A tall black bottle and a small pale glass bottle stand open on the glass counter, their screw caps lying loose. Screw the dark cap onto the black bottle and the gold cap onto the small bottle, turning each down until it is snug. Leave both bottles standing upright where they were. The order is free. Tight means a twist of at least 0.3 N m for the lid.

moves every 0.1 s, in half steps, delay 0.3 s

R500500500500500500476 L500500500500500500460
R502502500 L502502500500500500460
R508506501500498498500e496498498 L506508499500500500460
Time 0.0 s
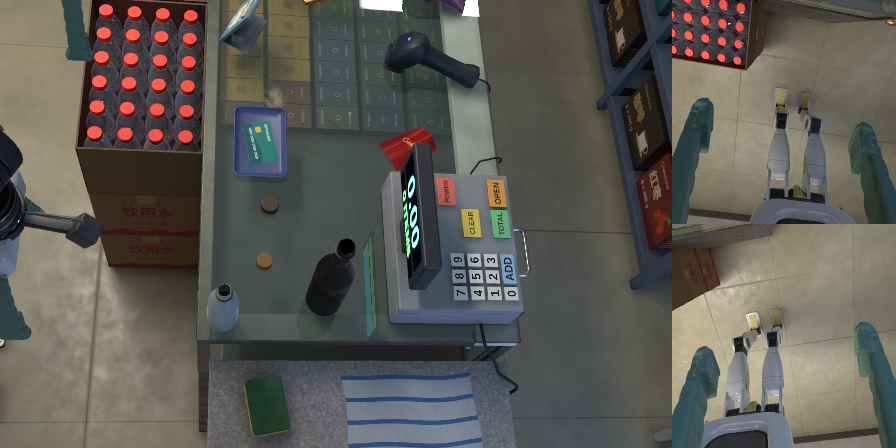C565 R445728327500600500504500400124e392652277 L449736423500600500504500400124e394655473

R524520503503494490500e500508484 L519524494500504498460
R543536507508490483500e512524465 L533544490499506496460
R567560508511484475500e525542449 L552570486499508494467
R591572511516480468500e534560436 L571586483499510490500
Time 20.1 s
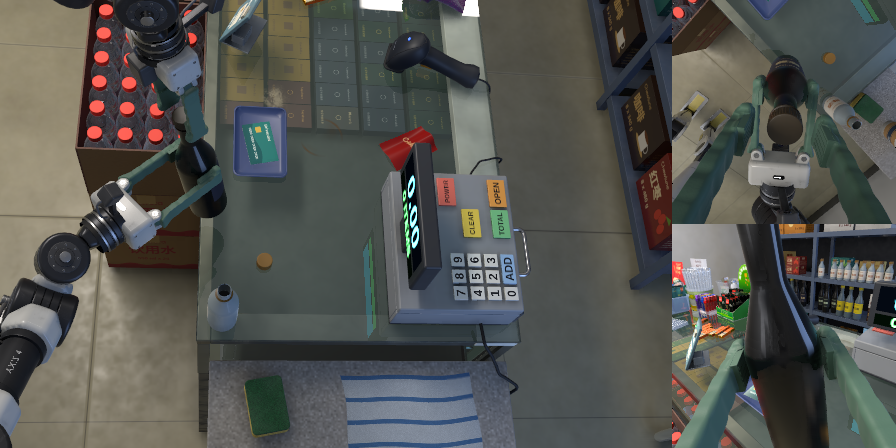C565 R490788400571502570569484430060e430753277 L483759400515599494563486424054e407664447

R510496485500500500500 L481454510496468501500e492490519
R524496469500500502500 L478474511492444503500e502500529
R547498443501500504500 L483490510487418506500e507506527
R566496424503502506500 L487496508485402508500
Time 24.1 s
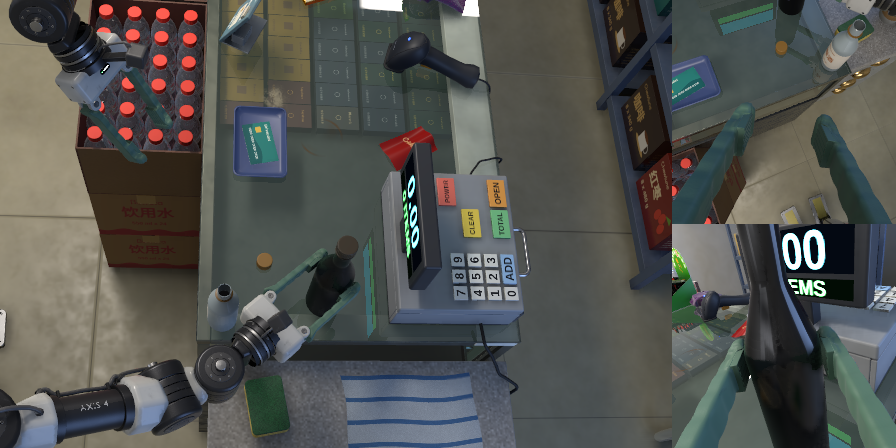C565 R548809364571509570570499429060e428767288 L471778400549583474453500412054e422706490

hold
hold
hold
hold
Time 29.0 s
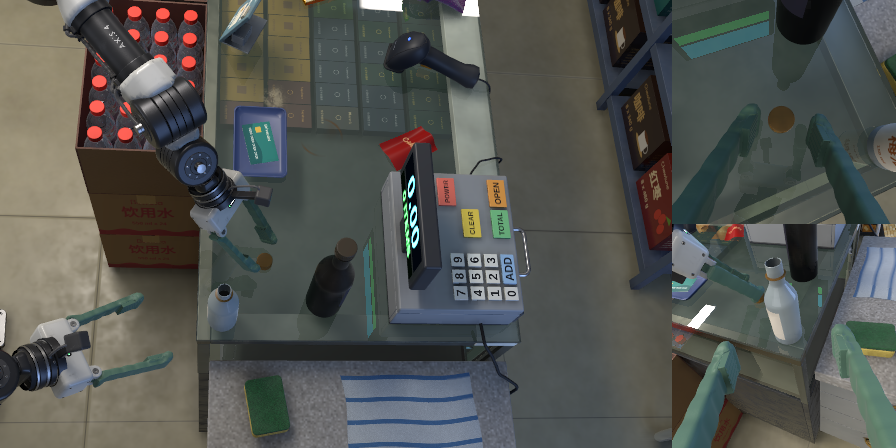C565 R477808336576547545550501414086e399739232 L518835378549583475454500411044e431746447

L502504500500500500463
hold
R500500500500500500492 L500500500
R502502500 L498488502
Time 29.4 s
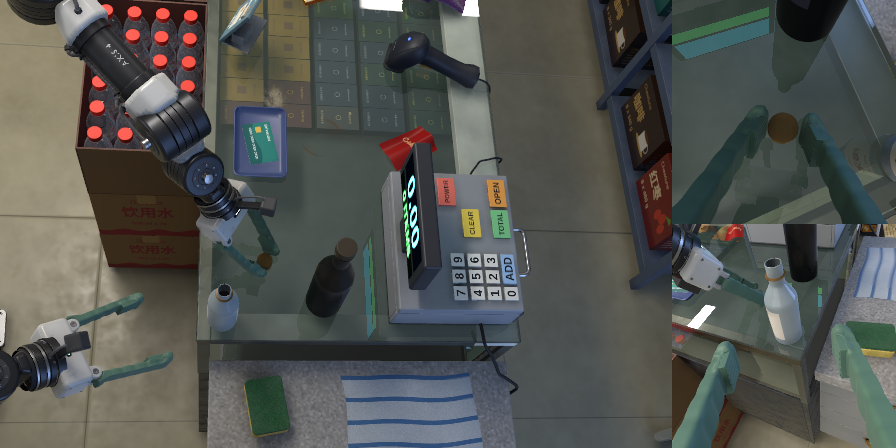C565 R477808336576547545550501414086e399739231 L520839377550583474454500411027e430748445

R506504503 L494472503
R521512513 L483448506498500498500e508464545
R535520523 L469432506497500496500e508456567
R543526528500500498500 L456426511493500491500e501474589
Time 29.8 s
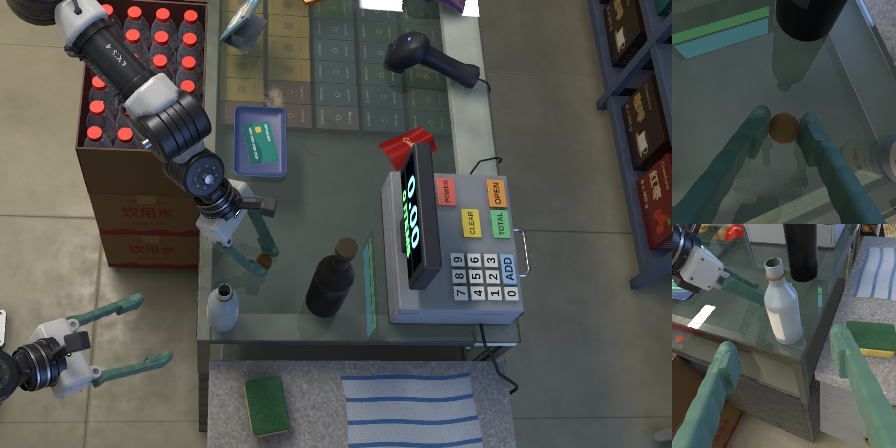C565 R477808336576547545550501414078e400739232 L520837377550583475454500411026e430746447

R545528528 L447426507492502487500e492502598
R545528526 L438424508490502485500e484526599
R541528525498502500500 L431420507490502481500e480528594
R534520520 L426414509489502478500e479510586
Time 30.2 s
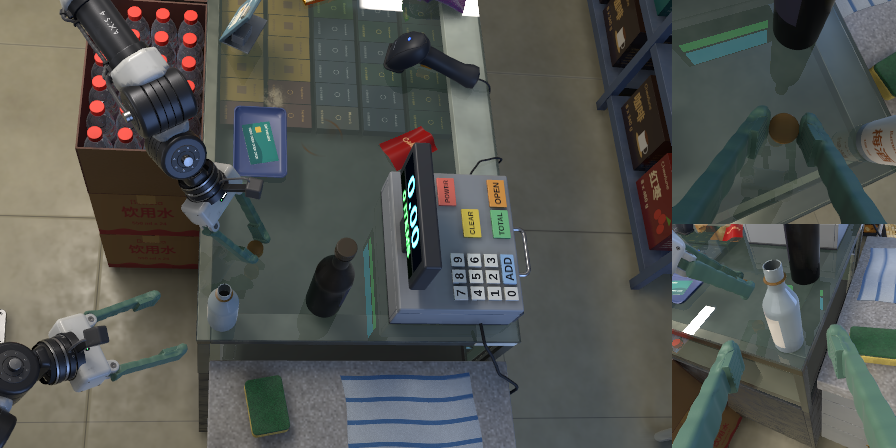C565 R484813341576547545551500414078e407742239 L512823379554579472454500411026e431741464

R519510510 L422414508487502478500e480494576
R508502503 L425414507487502478500e480488566
L427422505489502478500e483488552
L441436505492502483500
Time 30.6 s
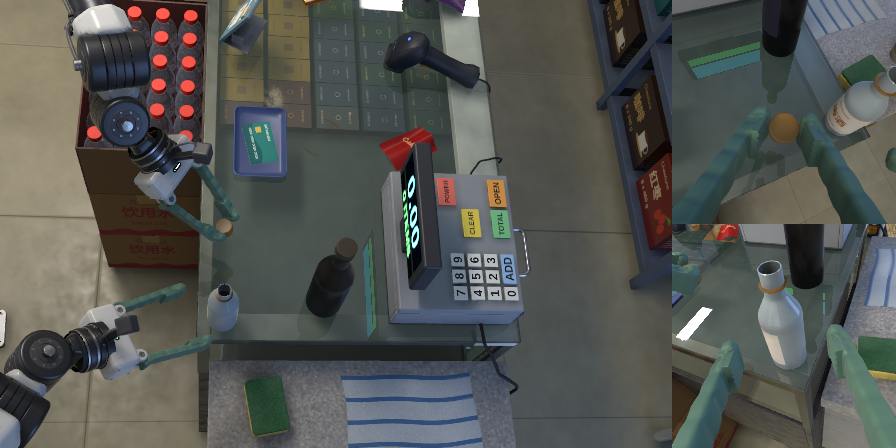C565 R492818346577547544550500413078e413744245 L497806381565568466453500412026e427743482

L463462503495502489500
L484480502
hold
L500498498
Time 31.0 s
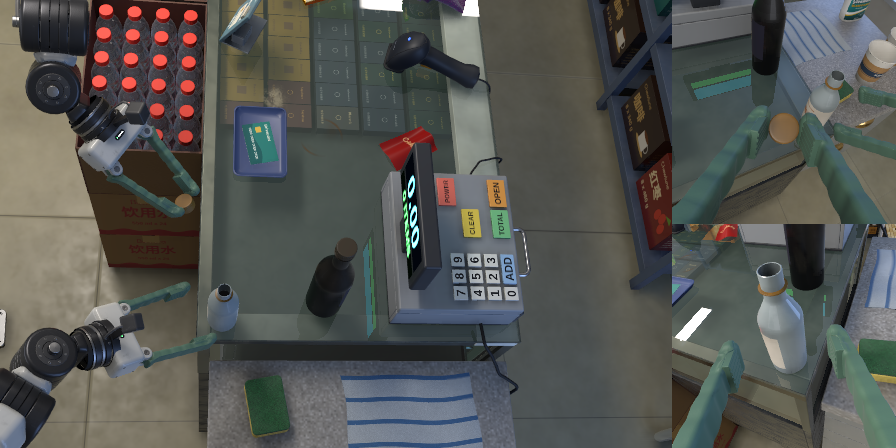C565 R492818346577547544550500413078e413744245 L483791382573556460452500412026e424741491

hold
hold
R506504503
R513508508
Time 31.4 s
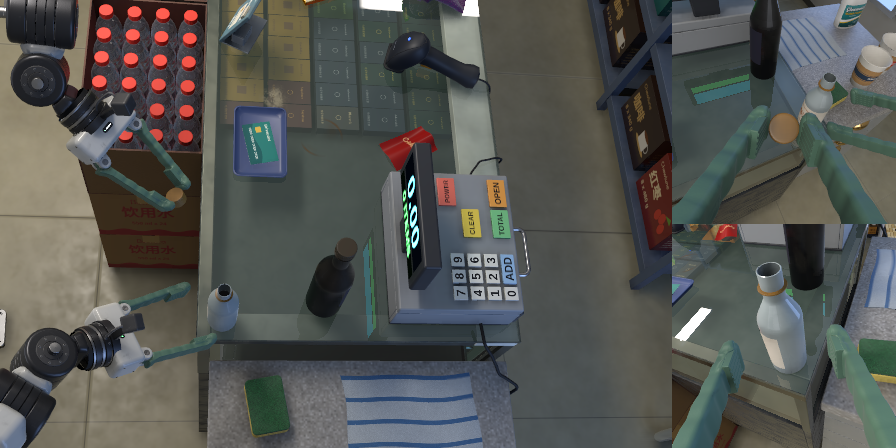C565 R493818346577547544550500413078e413744245 L482789382573555460451500413026e424741491

R526516517
R537524523502500500492
R543528526e527512540
R541524525 L500500500498500500500
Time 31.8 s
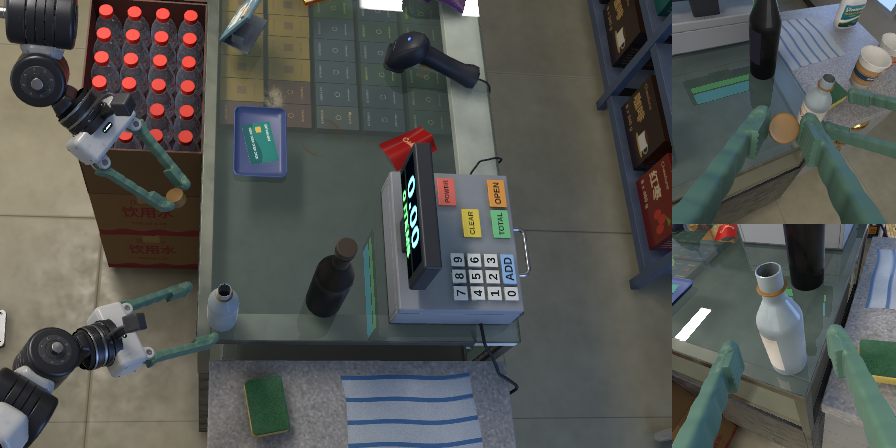C565 R495819347577547544550500413078e415746248 L482789382573555460451500413026e424741491

R532516520
R517514512
R507504505
hold
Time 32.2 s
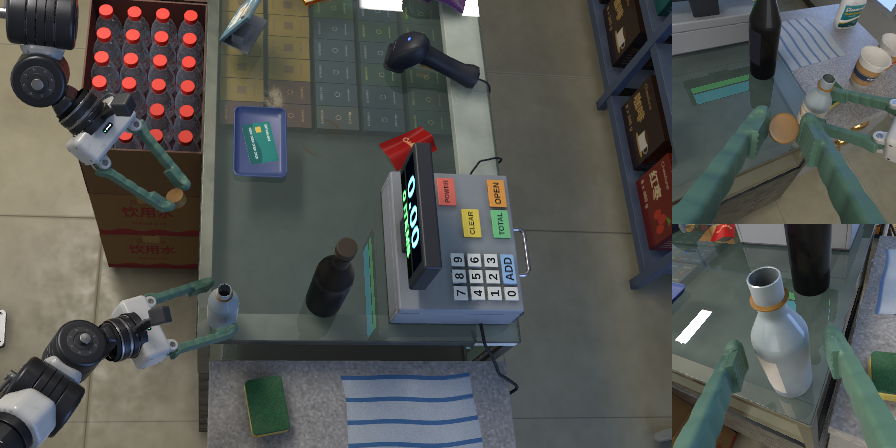C565 R503824352577546544550501413070e420749255 L482789382573555459452500413026e424741491

R500500498
R500500498500500500460
R500500500500500500460
R500500500500500500460
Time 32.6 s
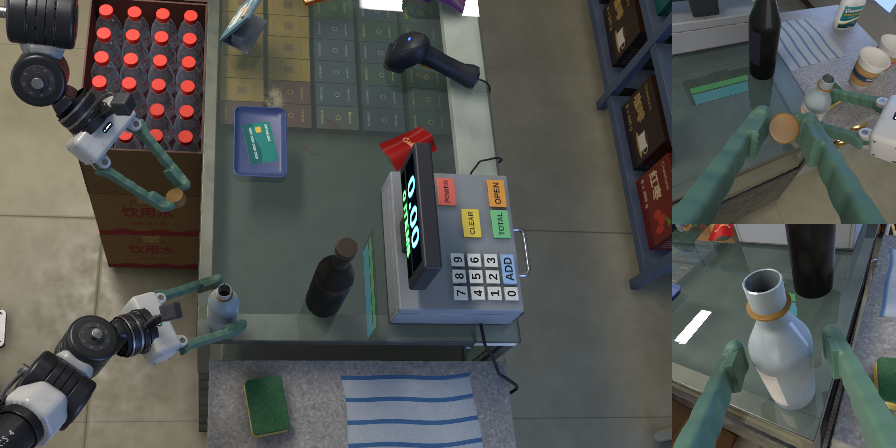C565 R505825353577546544550500413070e420749256 L482789382573554459451500413026e424741491

R500500500500500500460
R500500500500500500460
R500500500500500500490
R500498500500500500490
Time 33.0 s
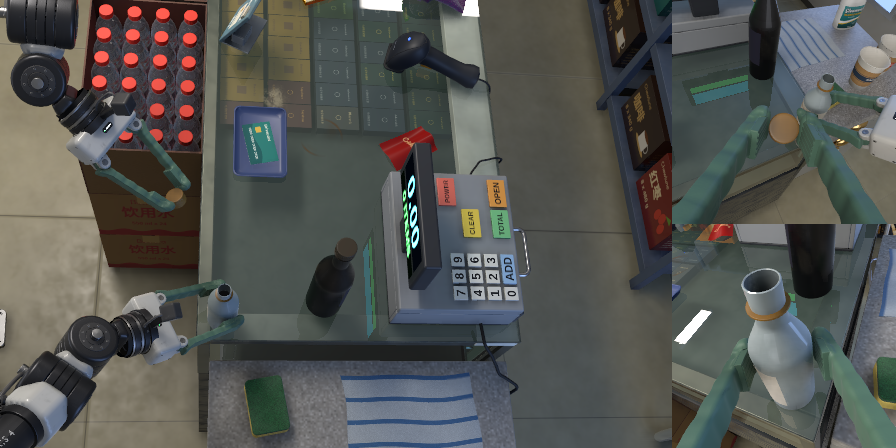C565 R505825353577546544550500413047e420749256 L482789382573554459451500413026e424741491

R500494500500500500490
R500486502
R494472513498500498500
R484466528497500496500
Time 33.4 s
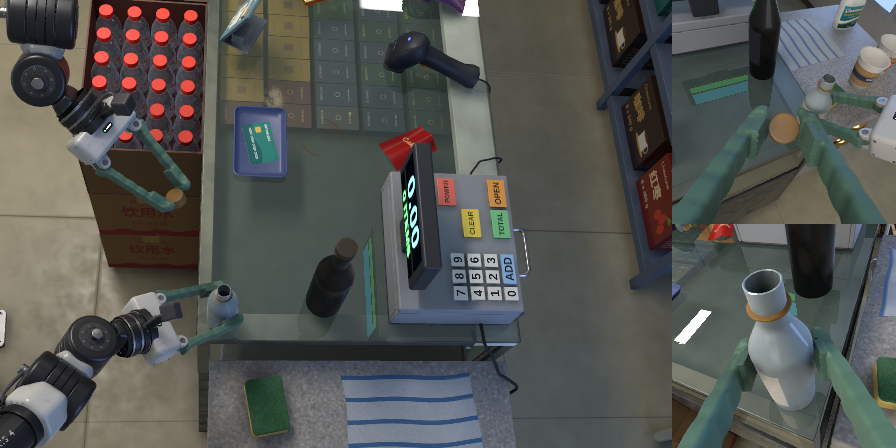C565 R505825353577547544550500413046e420749256 L482789382573555459451500413026e424741491

R467468556495500491500e517496526
R453476583494500487500e526508548
R448482596492500485500e532520566
R448488594492500485500e531526572 L500502502
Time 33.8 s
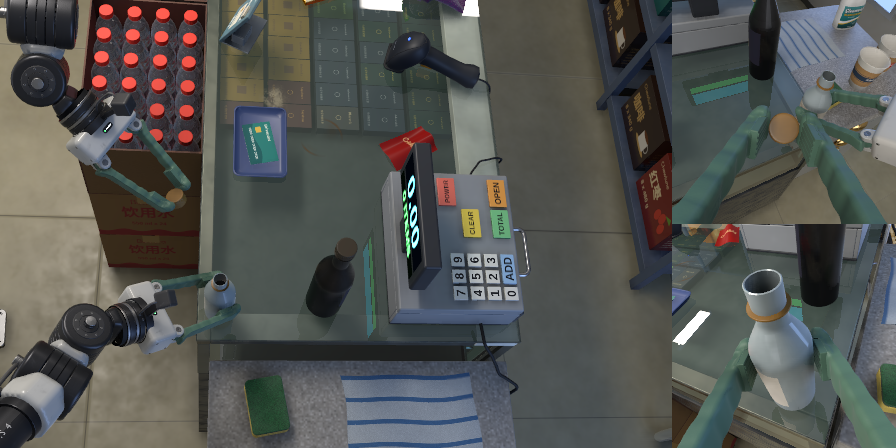C565 R501819359578545543550497413046e422747258 L482789382573554459451500413026e423741491

R458490575495500489500e524520564
R469494551497500492500e516512548
R487494525
hold
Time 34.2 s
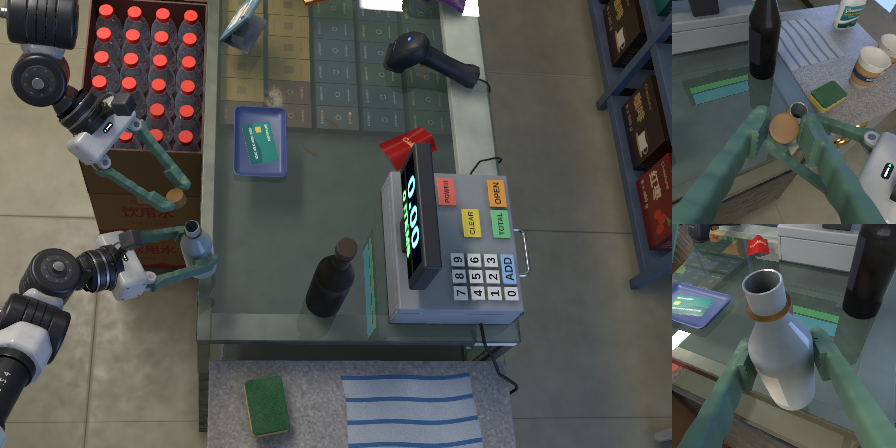C565 R491817378582540541549487414046e428752272 L482790383573555459451500413026e424742491

hold
hold
R500498500
hold
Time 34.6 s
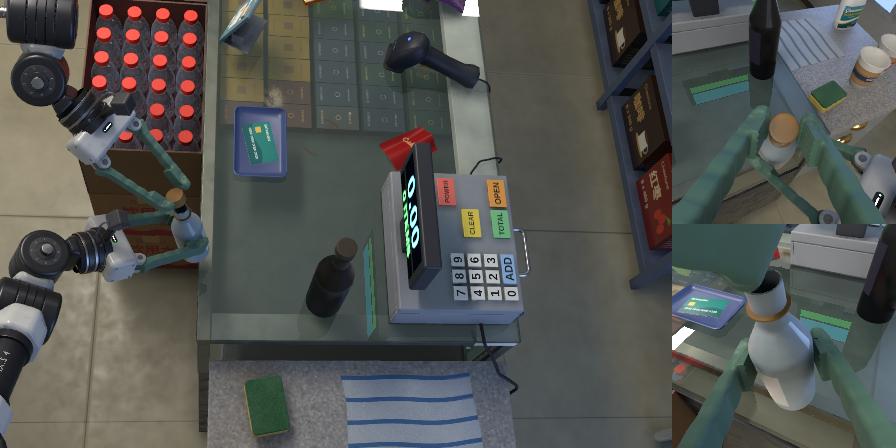C565 R489816381583538541549486414046e429753276 L482789382573555459451500413026e423741492

L500502498500500498500
L499508496503498494500
L499514496501498494500
L500514498
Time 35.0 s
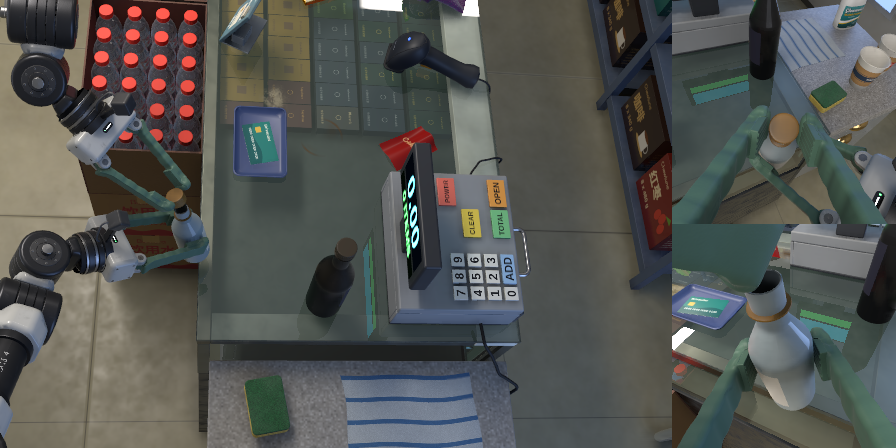C565 R489816381583538541549486414046e429752275 L482789382573554459451500413026e423742491

L502512500500500498500
L502510500500500498500
L502506496
L504502497
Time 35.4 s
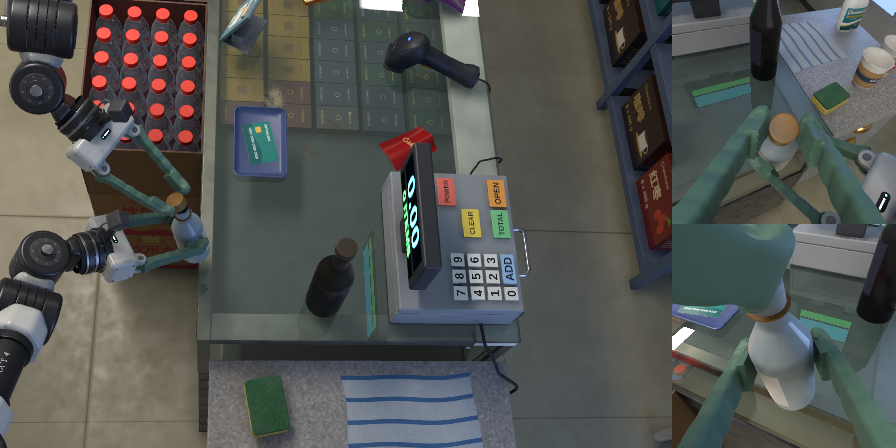C565 R489816381583538541549486414046e429753275 L482792382575552460452502412026e423744491

L506500497
L506500497
L504500497500500502500
L504502497501500504500
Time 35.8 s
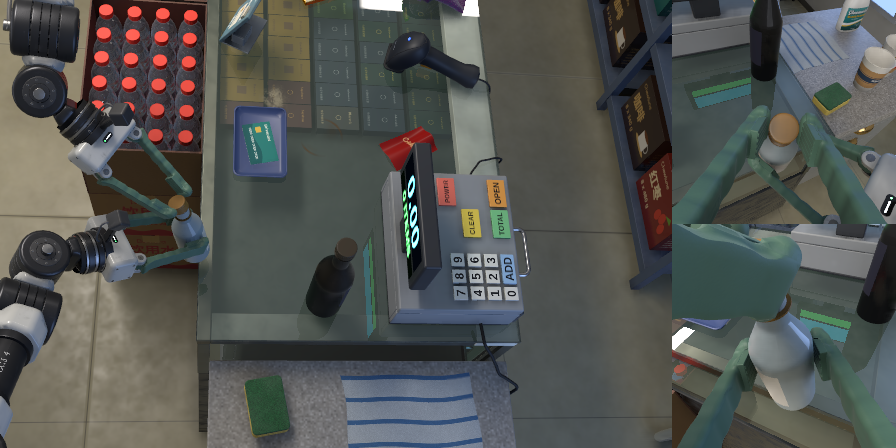C565 R489816381583538541549486414046e429752275 L483793381576552460453502412026e423745491

L504504497505500509500
L502506496508500515500
L502508496510500519500
L502508498512500520500
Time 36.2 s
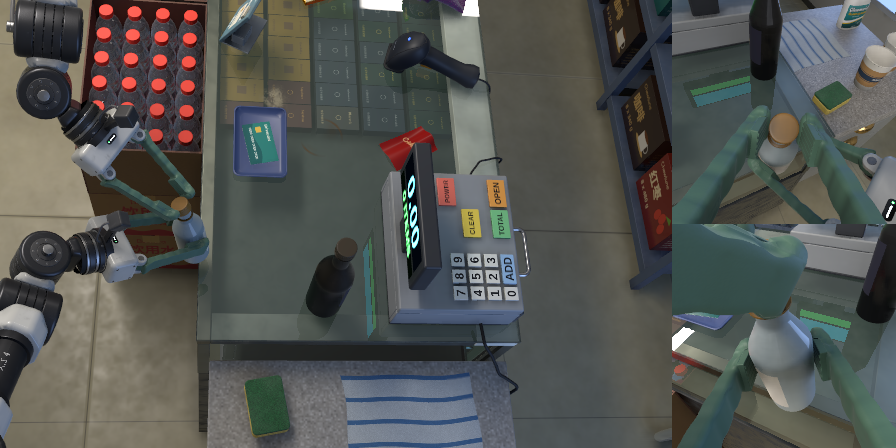C565 R490816381583538541549486414046e429753275 L484794381574555461452502412026e424744489

L502508500512500520500e517464462
L500506500510500517500
L498506502508500513500
hold
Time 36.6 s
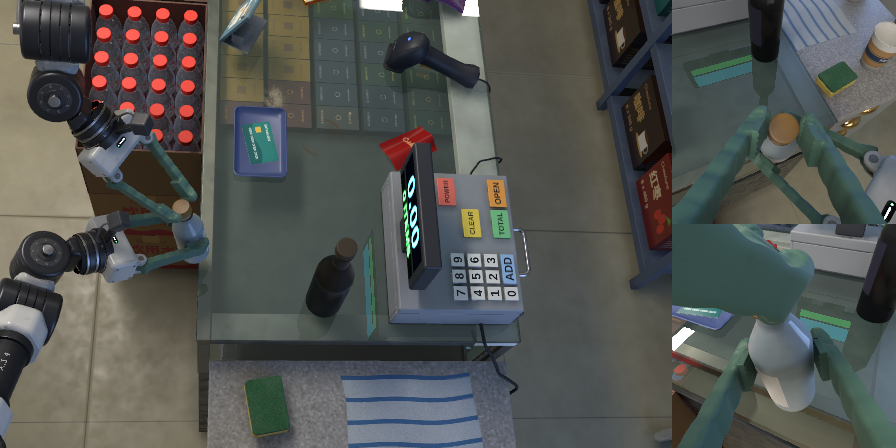C565 R490816381583538541549486414046e429753275 L485795380565567465452502412026e427739482

hold
L500502502502498500512
hold
hold
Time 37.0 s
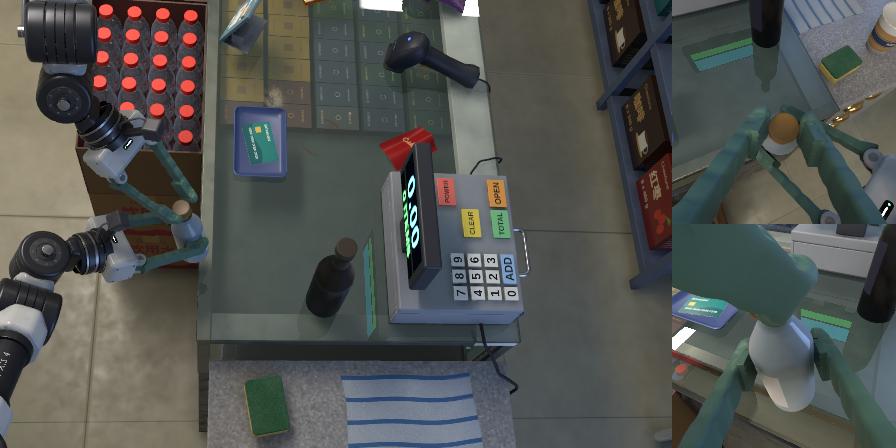C565 R489816381583538541549486414046e429753275 L484796380561572468452502413026e428736479

L500502500500500500500
L500500500500500502500
L500500502501496510500
L500500500504492519500
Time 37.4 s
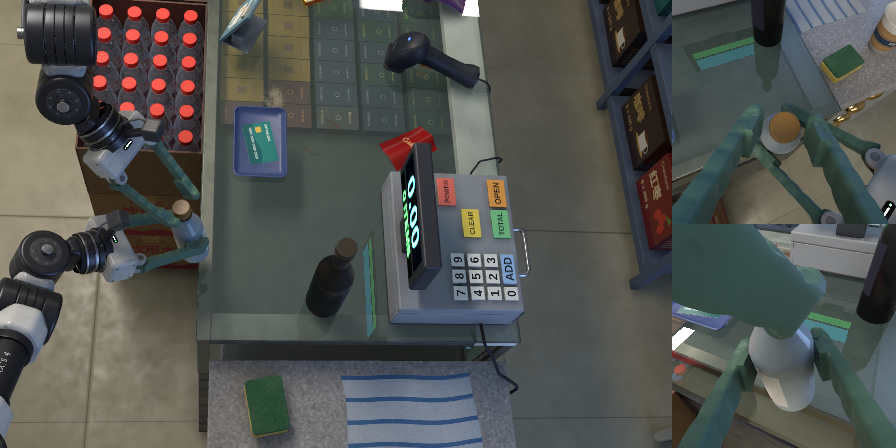C565 R489816381583538541549486414046e429753275 L484796380561572468452502412039e429736478

L498502498510488535500e515448441
L498502498516486550500e515412413
L498498500520484551500e508402400
L496498501519486545500e501416397
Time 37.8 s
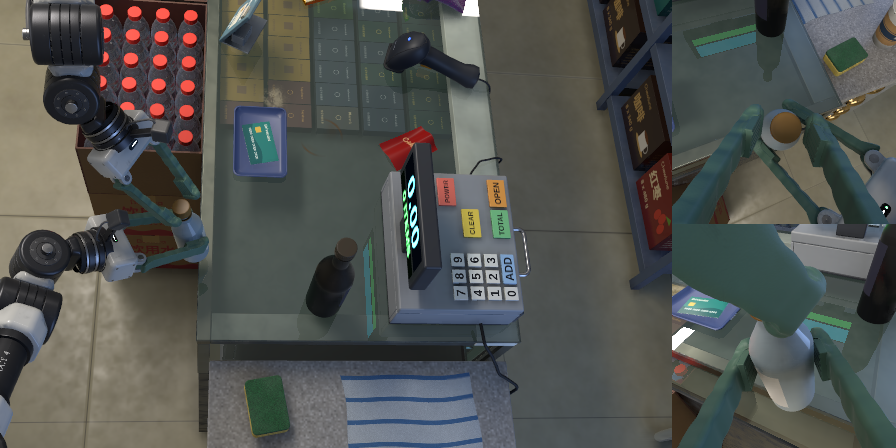C565 R489816381583538541549486414046e429753275 L484797381552581473457498410039e430731472

L496502503517486540500e495436399
L498496502512486532500e491452408
L498498500509488521462
hold
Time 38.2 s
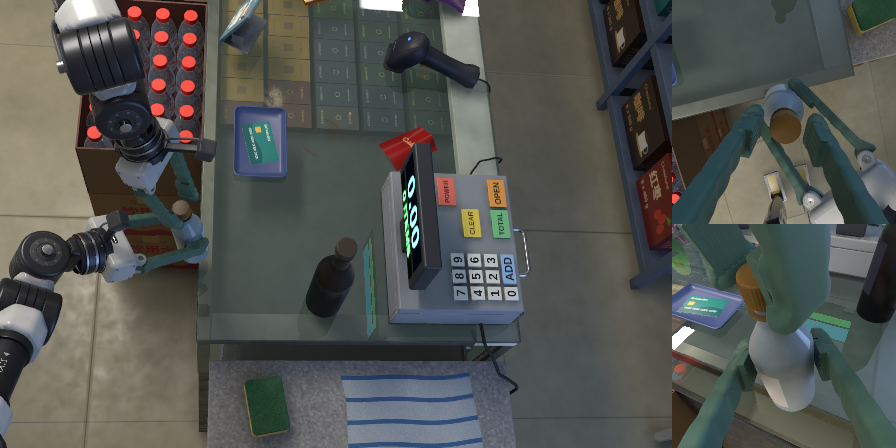C565 R489816381583538541549486414046e429753276 L484797381523597489467497406039e431714451

L500500502502498502500e497492490
hold
hold
L500500500
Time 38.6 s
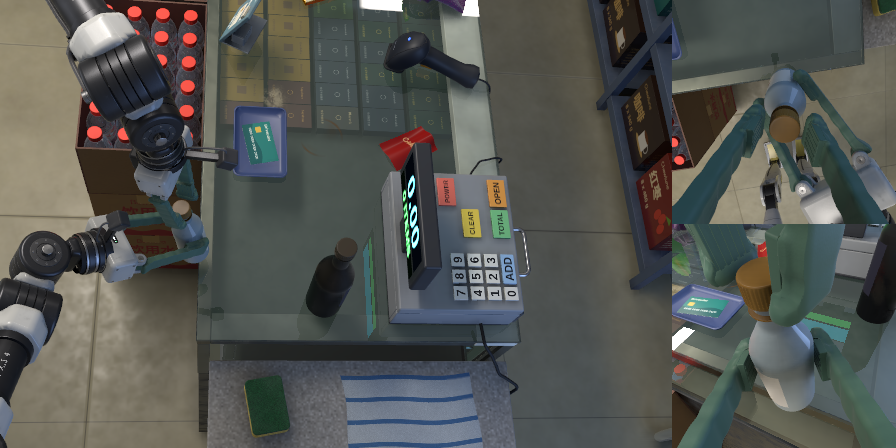C565 R489816381583538541549486414046e429753275 L484796381514599494473498404027e430710442

hold
L500500500502506500500
L500500500502520498500e496482498
L500500500506544497500e490464497
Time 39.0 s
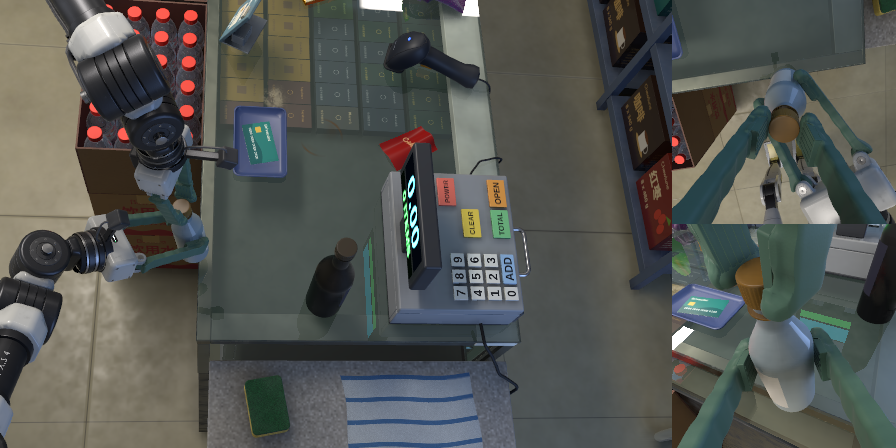C565 R489816381583538541549486414046e429753275 L484796381514599494473498404026e430710442

L498498502511564495500
L498500500511578495500
L500498500513582496500
L500500500513584496500e499496496
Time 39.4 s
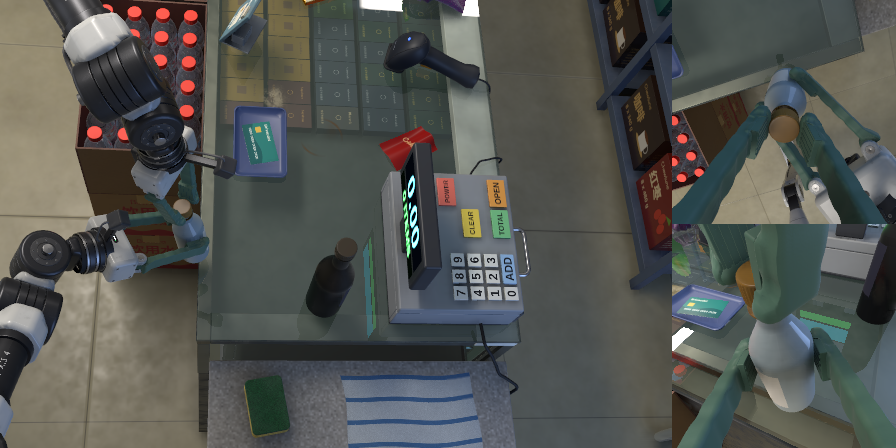C565 R489816381583538541549486414046e429753275 L484797381514599494446503416026e428705441

L498500500513584496500
L498500500513584496500e500502498
L498498500513586496500e503504494
L498500500513586496500e502504496
